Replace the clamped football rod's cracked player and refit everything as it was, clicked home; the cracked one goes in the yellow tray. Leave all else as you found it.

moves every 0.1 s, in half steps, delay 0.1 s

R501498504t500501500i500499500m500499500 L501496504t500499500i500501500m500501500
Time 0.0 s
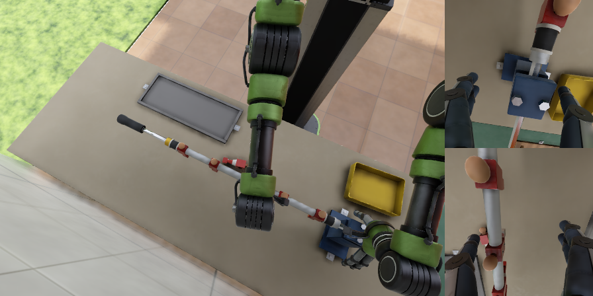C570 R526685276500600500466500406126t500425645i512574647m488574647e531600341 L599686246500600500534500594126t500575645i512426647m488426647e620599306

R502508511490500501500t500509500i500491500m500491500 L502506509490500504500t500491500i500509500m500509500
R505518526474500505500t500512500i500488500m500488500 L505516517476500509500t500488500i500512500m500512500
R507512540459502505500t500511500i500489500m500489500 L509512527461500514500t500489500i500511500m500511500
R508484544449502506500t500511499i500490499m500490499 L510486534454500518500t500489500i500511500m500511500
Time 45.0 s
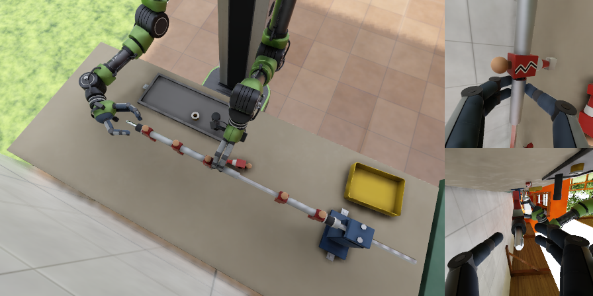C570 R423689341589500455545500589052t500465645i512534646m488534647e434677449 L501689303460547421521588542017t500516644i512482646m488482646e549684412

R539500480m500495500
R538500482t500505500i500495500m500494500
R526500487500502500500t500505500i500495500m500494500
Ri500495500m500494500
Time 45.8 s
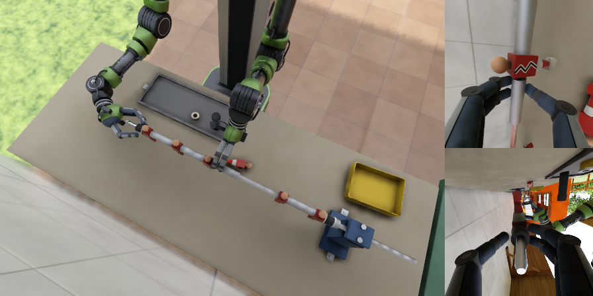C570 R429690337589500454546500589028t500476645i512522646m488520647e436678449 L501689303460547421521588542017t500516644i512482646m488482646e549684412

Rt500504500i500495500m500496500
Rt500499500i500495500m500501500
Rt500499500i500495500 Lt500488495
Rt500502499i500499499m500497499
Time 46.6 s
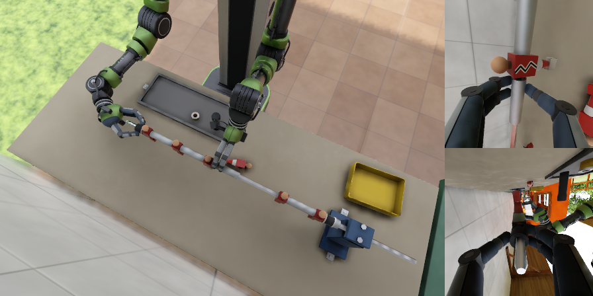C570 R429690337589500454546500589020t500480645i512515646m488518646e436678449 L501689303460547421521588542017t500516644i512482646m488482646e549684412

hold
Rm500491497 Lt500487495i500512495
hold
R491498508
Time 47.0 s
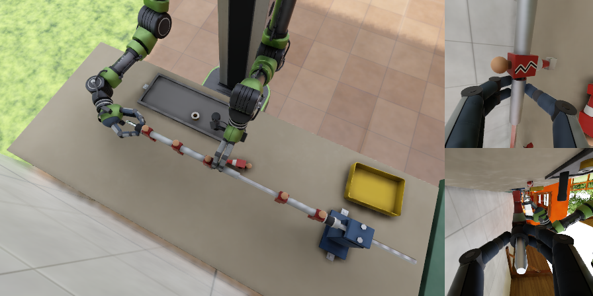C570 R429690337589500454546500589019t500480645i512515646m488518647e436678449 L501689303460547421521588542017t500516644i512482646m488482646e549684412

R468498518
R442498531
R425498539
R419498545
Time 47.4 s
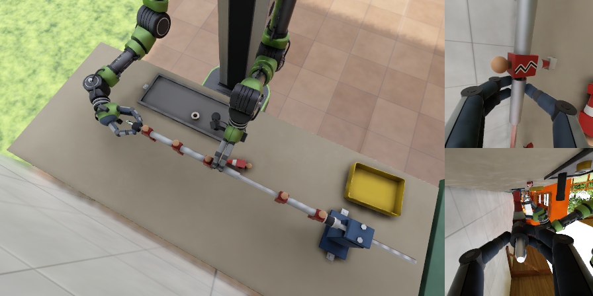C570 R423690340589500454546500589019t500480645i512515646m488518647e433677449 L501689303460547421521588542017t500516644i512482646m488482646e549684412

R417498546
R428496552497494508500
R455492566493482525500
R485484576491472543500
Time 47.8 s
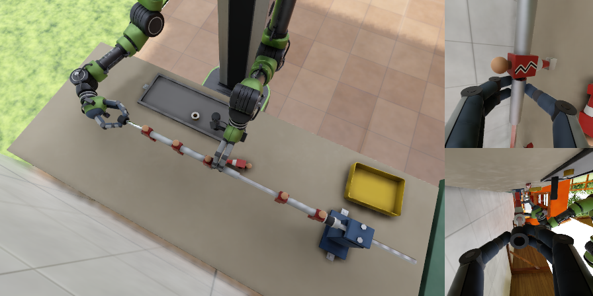C570 R410690348590501456544501590019t500480645i512515646m488518647e427675450 L501689303460547421521588542017t500516644i512482646m488482646e549684412

R515480584488462557500
R535482582486458564500t500509497i500495498m500490497
R549486574484456566500t500510496i500494497m500489496
R560494562484454566500t500511496i500493497m500488496
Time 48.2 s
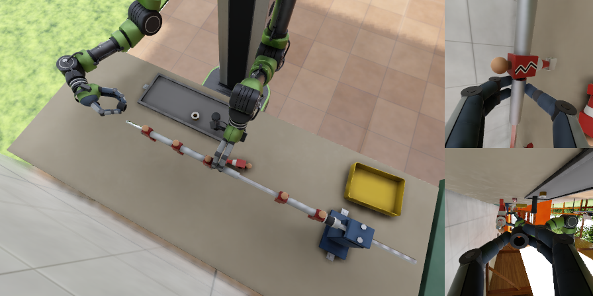C570 R412688361592528473522519596019t500480645i512515646m488518647e428676453 L501689303460547421521588542017t500516644i512482646m488482646e549684412

R569502548484454566500
R578512535486454567500
R585522522486456567500
R594528511486456567500
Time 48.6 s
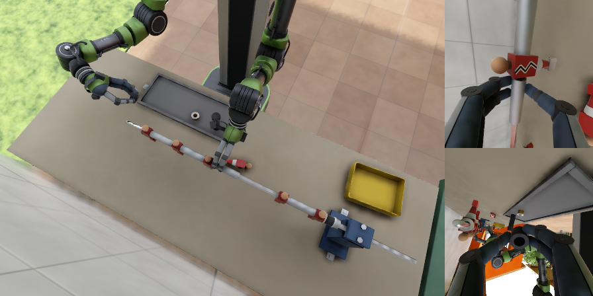C570 R423689369579560492488529595018t500481645i512515645m488518647e434679454 L501689303460547421521588542017t500516644i512482646m488482646e549684412

R599534504484454566500t500509497i500495498m500489496
R602536502484454566500t500507498i500496499m500491497
R602538499484456566500
R603540500484456566500
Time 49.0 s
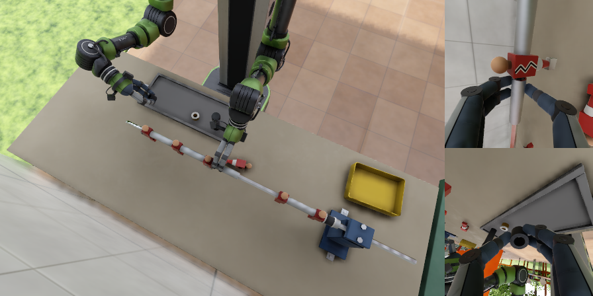C570 R438696370551586502453525585019t500480645i512515646m488518647e444681455 L501689303460547421521588542017t500516644i512482646m488482646e549684412

R603540500484456566500
R598546503486458562500
R585556501488464555500
R565566503490472542500
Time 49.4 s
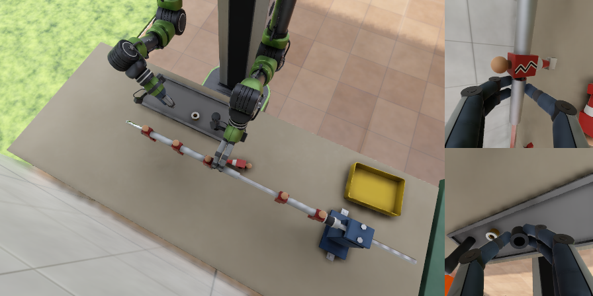C570 R454704370515599503427509568019t500480645i512515646m488518647e454683459 L501689303460547421521588542017t500516644i512482646m488482646e549684412

R540568502493482525500
R518556502
R506536503498498504500
hold
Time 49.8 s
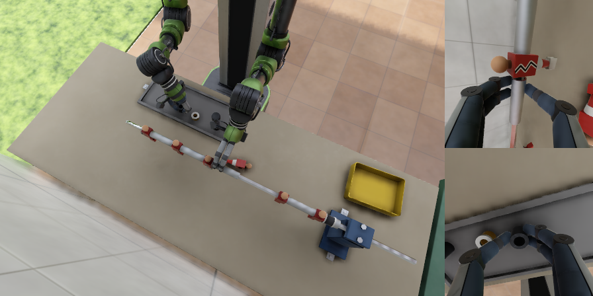C570 R460714370500600500420500560019t500480645i512515646m488518647e457685463 L501689303460547421521588542017t500516644i512482646m488482646e549684412

hold
hold
hold
Rt500504499i500498500m500495499 L485498511
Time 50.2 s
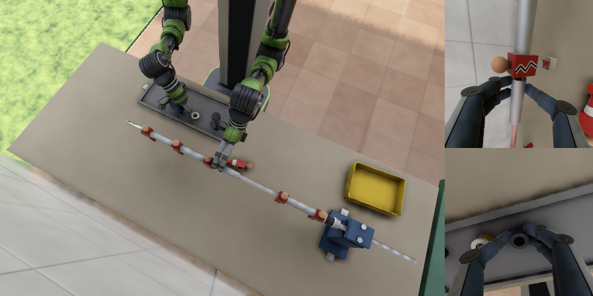C570 R460716370500600500420500560019t500480645i512515646m488518647e457685463 L501689303460547421521588542017t500516644i512482646m488482646e549684412

R500500500t500501500i500499500m500499500 L467498520
Rt500499500i500501500m500501500 L452498528
Rt500497500i500503500m500502500 L446498530
R500500503t500496500i500504500m500504500 L448498529
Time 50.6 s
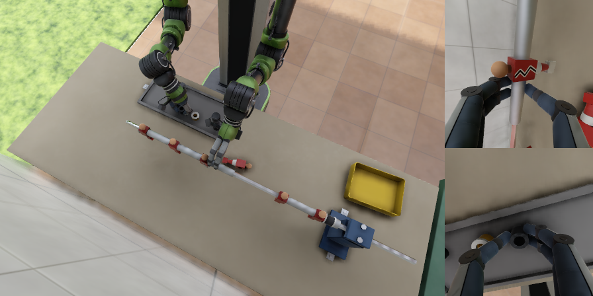C570 R460716370500600500420500560023t500478645i512516646m488520647e457685463 L495689306460547421521588542017t500516644i512482646m488482646e548684412

R500494503t500493500i500509500m500508500 L455498525
R497468503500500497500t500487500i500515500m500514499 L471498516
R491438502500504494500t500490500i500514500 Lt500486495m500512496
R467422500504514478500m500507500 L496498504
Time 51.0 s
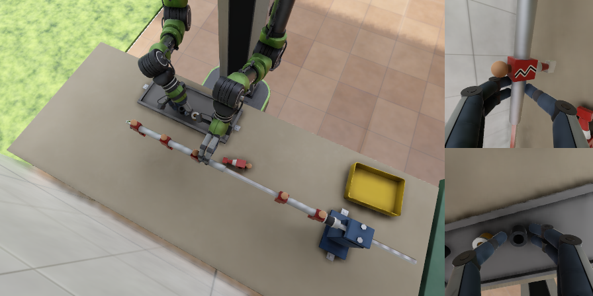C570 R460712370501600500420501561046t500467645i512530646m488531646e456684462 L489689309460547421521588542017t500516644i512482646m488482646e546684413

R441424500509526459500
R416438501514536444500m500501500 L506498500
R405448500516542437500 L509500498
R402454500516544434500
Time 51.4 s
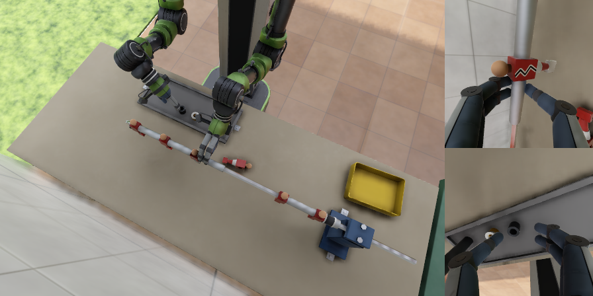C570 R449701370528596504435516574051t500465645i512534646m488534647e450683456 L489689308460547421521588542017t500516644i512482645m488482646e547684413

R402456500516544431500 L506498500
R404456501514544433500
R404458501514544433500 Lt500487495i500511496m500511496
R408462497516544434500
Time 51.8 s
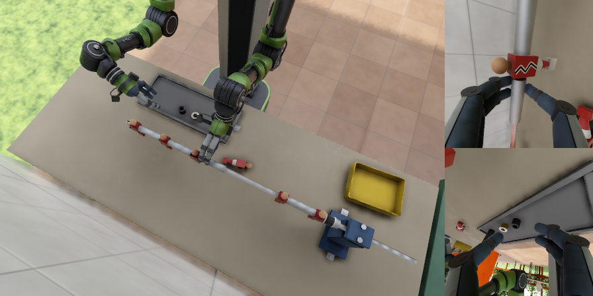C570 R434693370563578500465529589051t500465645i512534646m488534647e440680454 L490689308460547421521588542017t500516644i512482646m488482646e547684413

R413466490516544434500
R420476481516544434500
R431482469516544434500
R441494454516544434500
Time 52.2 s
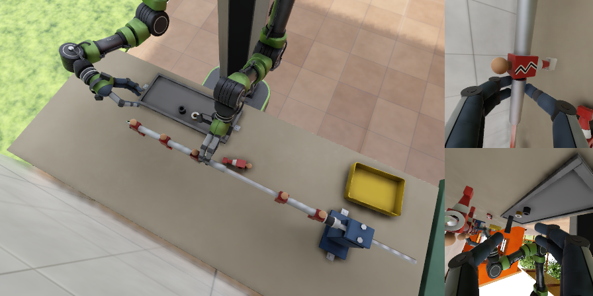C570 R421688366586549487500527596051t500465645i512534646m488534646e432678453 L490689308460547421521588542017t500516644i512482646m488482646e547684413

R450500440514544433500
R459510429514544433500
R471514421514544436500
R495514421512538445500
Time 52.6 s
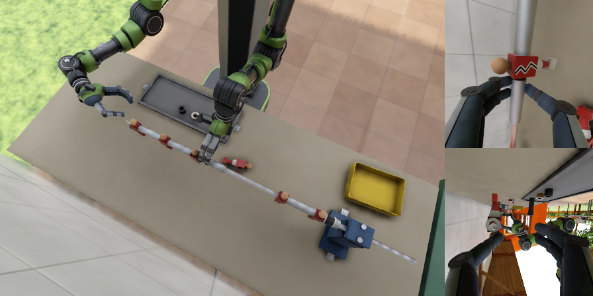C570 R413688355593515467532512594051t500465645i512534646m488534646e428676451 L490689308460547421521588542017t500516644i512482646m488482646e547684413

R517512427510530458500
R525506450507518475500
hold
hold
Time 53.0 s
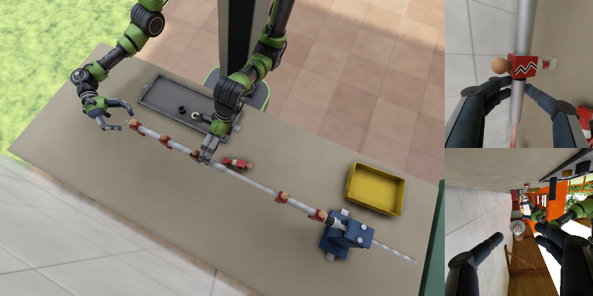C570 R415689345590500455545500590052t500465645i512534646m488534646e430676449 L490689308460547421521588542017t500516644i512482646m488482646e547684413

hold
hold
R514500495t500504500i500496500m500496500
R527500488t500505500i500495500m500495500
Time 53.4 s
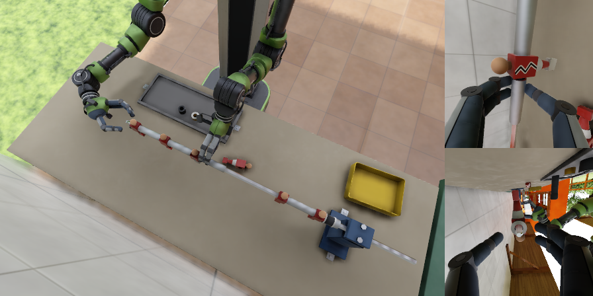C570 R416689344589499455545500589050t500466645i512533646m488533647e430676449 L490689308460547421521588542017t500516644i512482646m488482646e547684413

R535500485t500505500m500495500
R533500486t500505500i500495500m500495500
R522498491t500505500i500495500m500495500
R513498496499500501500t500505500m500495500
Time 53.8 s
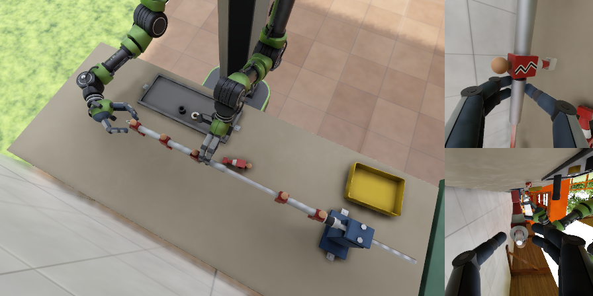C570 R421690342589500455545500589038t500473645i512527646m488527647e433677449 L490689308460547421521588542017t500516644i512482646m488482646e547684413

Rt500505500i500496500m500495500
Rt500505500i500496500m500495500
Rt500505500i500496500m500495500
Rt500505500i500496500m500495500
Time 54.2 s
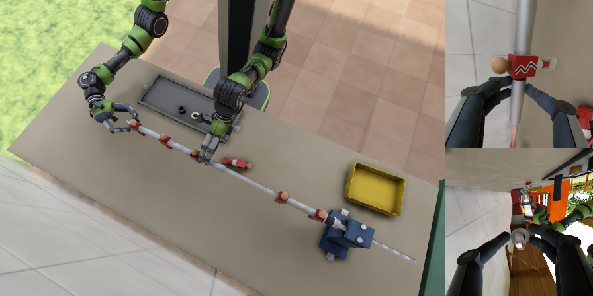C570 R421690341589500455545500589027t500478645i512522646m488522647e433677449 L490689308460547421521588542017t500516644i512482646m488482646e547684413

Rt500499500i500496500m500499500
Rt500499500i500496501
Rt500503499i500499500m500498499
Rt500508498i500499499m500496499
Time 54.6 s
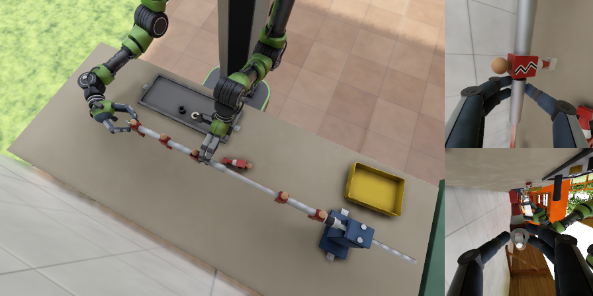C570 R421690342589500455545500589026t500477646i512520647m488521647e433677449 L490689308460547421521588542017t500516644i512482646m488482646e547684413

Rt500509497i500498498m500495498
Rt500507498i500496499m500494499
R496498504i500496499
R480498513
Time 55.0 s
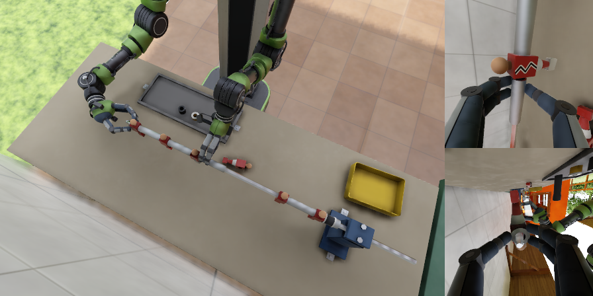C570 R421690341589500455545500589024t500480645i512520646m488521647e433677449 L490689308460547421521588542017t500516644i512482646m488482646e547684413

R461498522m500494498
R446498530
R444496540500496506500
R462492556496486522500
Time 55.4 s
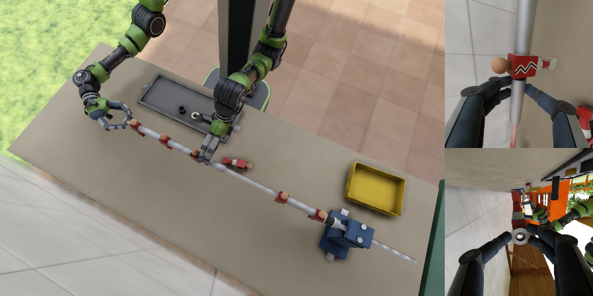C570 R413690346589500455545501589024t500480645i512520646m488521647e429676449 L490689308460547421521588542017t500516644i512482646m488482646e547684413

R485486573491474541500
R513480583488462557500
R533480584484456566500t500507498m500493498
R549484577484454569500i500495498
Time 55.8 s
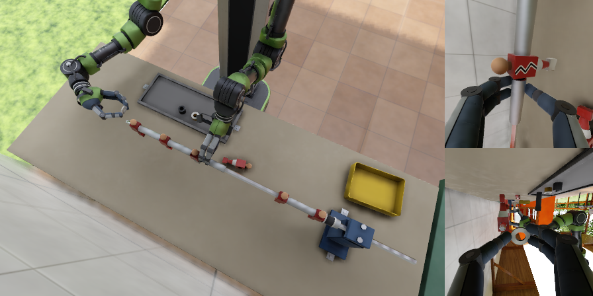C570 R413688358593523471526516595024t500480645i512520646m488521647e428676452 L490689308460547421521588542017t500516644i512482646m488482646e547684413

R559492568484452571500t500508498i500494498m500492498
R571500551484452571500
R579510536484452571500
R588518522484452569500
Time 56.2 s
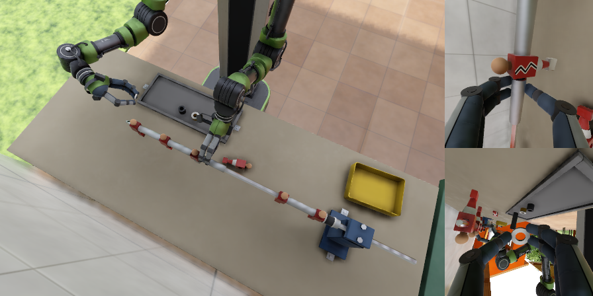C570 R424688368581558490491529595023t500480645i512520646m488521647e434678453 L490689308460547421521588542017t500516644i512482646m488482646e547684413

R596524513484454569500
R600528506484454569500i500495499 Li500510497
R603530503484454569500t500506498i500497499m500494498
R605532502484454569500
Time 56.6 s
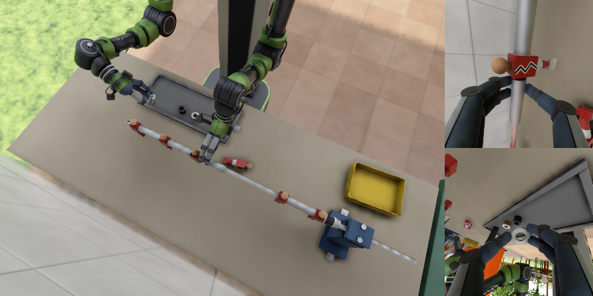C570 R439694370553585502455526585024t500480645i512520646m488521647e443681454 L490689308460547421521588542017t500516644i512482646m488482646e547684413

R605534502486454570500
R603536503484454569500
R596542504486456564500
R575552505488466549500
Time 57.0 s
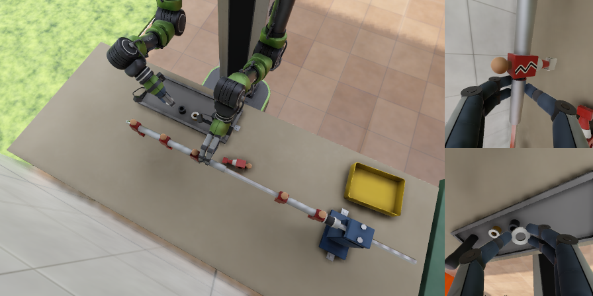C570 R455701370514599503427509568024t500480645i512520646m488521647e453683457 L490689308460547421521588542017t500516644i512482646m488482646e547684413

R549556504492478532500
R524542502
R510522502498496507500
hold
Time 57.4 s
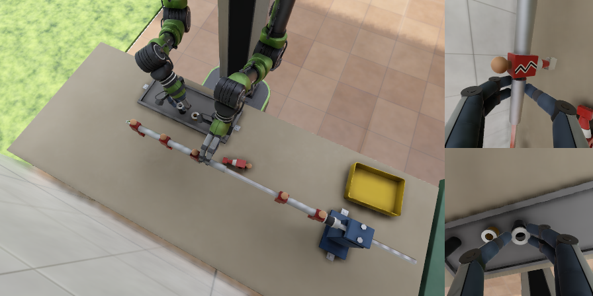C570 R461708370500600500420500560024t500480645i512520646m488521647e457684460 L490689308460547421521588542017t500516644i512482646m488482646e547684413

hold
hold
R501508501499500499500
R501518501
R500522500
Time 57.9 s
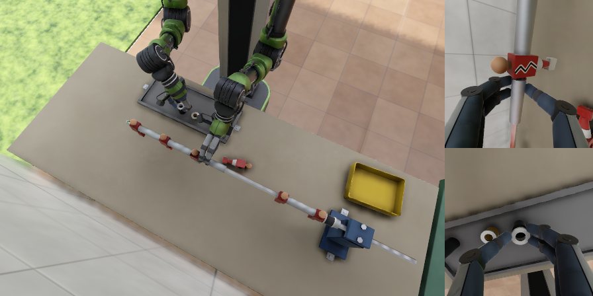C570 R461709370500600500420500560024t500480645i512520646m488521647e457684461 L490689308460547421521588542017t500516644i512482646m488482646e547684413

R500520500
R501512501
R501506501
R501502501
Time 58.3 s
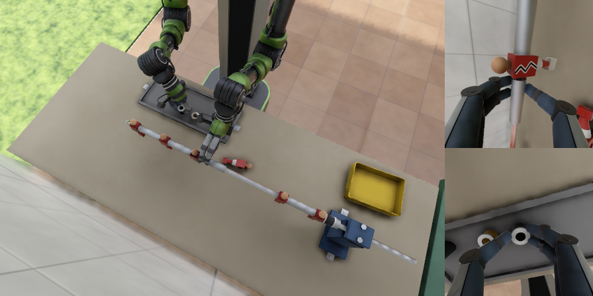C570 R461712370500600500420500560024t500480645i512520646m488521647e457684462 L490689308460547421521588542017t500516644i512482646m488482646e547684413

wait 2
Rt500503499i500498499m500497499
R500502503t500499500i500499500m500499500
Rt500498500i500502500m500501500
Rt500497500i500503500m500503500
Rt500497500i500504500m500504500
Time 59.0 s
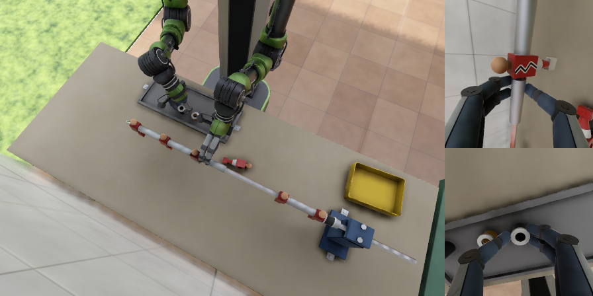C570 R461712370500600500420500560027t500478645i512521646m488522647e457684462 L490689308460547421521588542017t500516644i512482646m488482646e547684413

R499494501t500492500i500508500m500508500
R493466501500504494500t500489500i500511500m500510500
R479438500503510486500
R453428499507522466500t500494500
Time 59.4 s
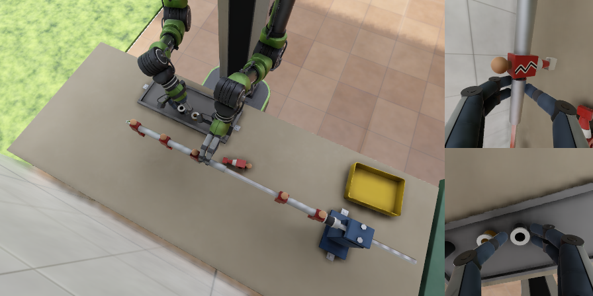C570 R460710370501600500421501561045t500469645i512530646m488531647e456684460 L490689308460547421521588542017t500516644i512482646m488482646e547684413

R425436501512532451500
R407448502514540438500t500499500
R399454503514544433500
R399456503516544431500i500500501
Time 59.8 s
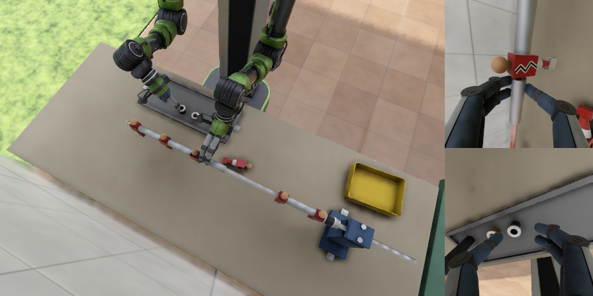C570 R449700370529596504436517575052t500465645i512534646m488534647e448682455 L490689308460547421521588542017t500516644i512482646m488482646e547684413

R399458503516544431500
R401460501516544431500
R402462500516546431500
R407466493516546431500
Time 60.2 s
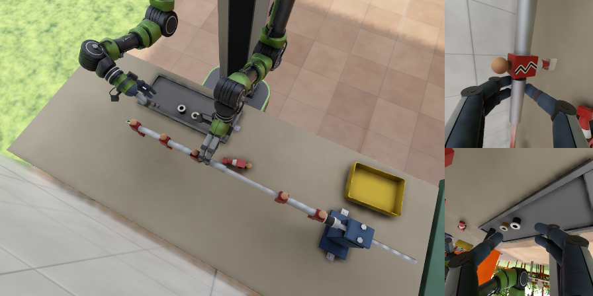C570 R434693369565576500467529590052t500465645i512534647m488534647e438680453 L490689308460547421521588542017t500516644i512482646m488482646e547684413

R414472483516546431500
R425482468514546433500
R435492456514546433500
R447502440514544433500
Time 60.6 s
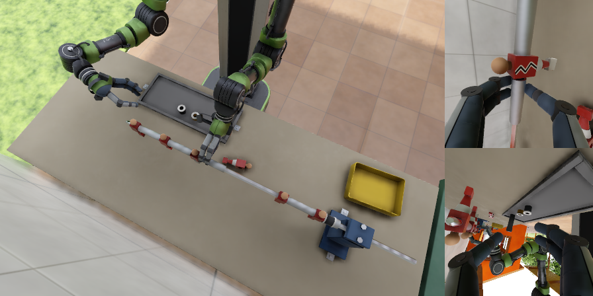C570 R420688366588546485503526596052t500465645i512534647m488534647e431677453 L490689308460547421521588542017t500516644i512482646m488482646e547684413

R458508427516544431500
R473514417516544434500
R491516413515542440500
R520512424512532457500
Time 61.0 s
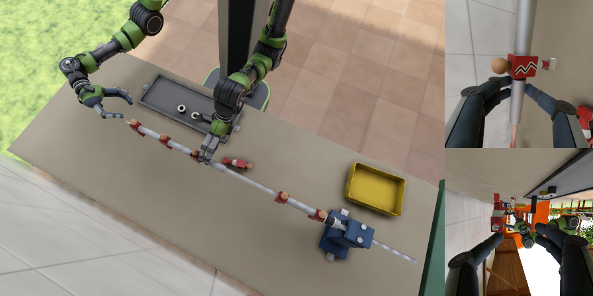C570 R413688353593512464534510593052t500465645i512534647m488534647e428676450 L490689308460547421521588542017t500516644i512482646m488482646e547684413

R542506442507518475500
R543500466502508490500
hold
hold
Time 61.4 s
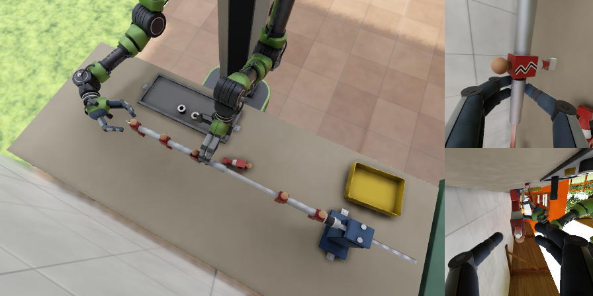C570 R418689343589500455545500589052t500465645i512534647m488534647e432677450 L490689308460547421521588542017t500516644i512482646m488482646e547684413

hold
hold
R514500495t500505500i500494500m500495500
R527502488
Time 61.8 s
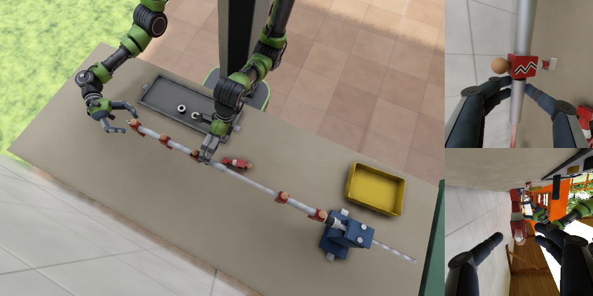C570 R418689343589500455545500589051t500465645i512534647m488534647e432677450 L490689308460547421521588542017t500516644i512482646m488482646e547684413

R536504483t500505500i500494500m500495500
R535502485t500505500i500494500m500495500
R523502490t500505500i500494500m500495500
R513500496t500505500i500494500m500495500
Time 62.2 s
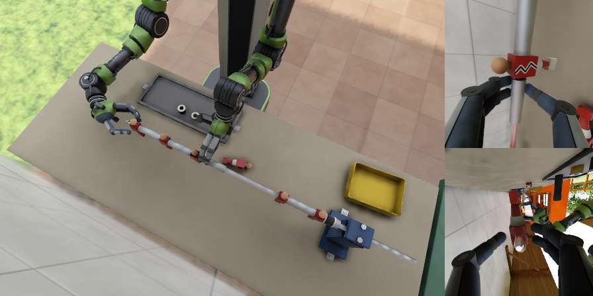C570 R423690340589500455545500589038t500472645i512526647m488527647e434677449 L490689308460547421521588542017t500516644i512482646m488482646e547684413

Rt500505500i500494500m500495500
Rt500505500i500494500m500495500
Rt500505500i500494500m500495500
Rt500505500i500494500m500495500
